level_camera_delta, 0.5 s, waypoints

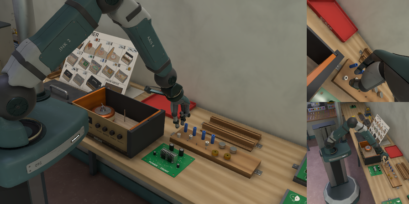R 134 639 1015, 5 98 -18, 64 11 76, 8, tips 15 31 124, 16 63 126, 7 44 74. Base. Camera 722, 2 48 88, 100 -5 0

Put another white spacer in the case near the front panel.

R498545501500500500499t500500500i500500500m500500500 B500500500
